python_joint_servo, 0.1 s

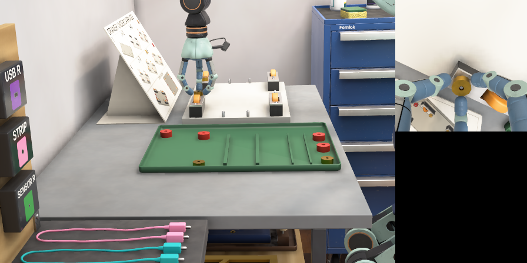R joints 4 36 75 1 58 -100, 578 -36 830, 1 0 -100, -10 99 0, 31, tips 0 -23 146, 20 11 146, -20 11 146. Torso joints 159. Base. Camera 217 1754 1238, 19 -94 -28, -98 -19 -4
arm.servo_j([0.061, 0.629, 1.301, 0.015, 1.006, -1.743])
arm.gripper.move(0.031)
arm.move_thumb(0.000, -0.023, 0.146)
arm.move_index(0.020, 0.011, 0.146)
arm.move_middle(-0.020, 0.011, 0.146)
torso.move(0.159)
base.move(0.000, 0.000, 0.000)

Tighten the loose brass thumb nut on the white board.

arm.servo_j([0.062, 0.630, 1.301, 0.016, 1.006, -2.262])
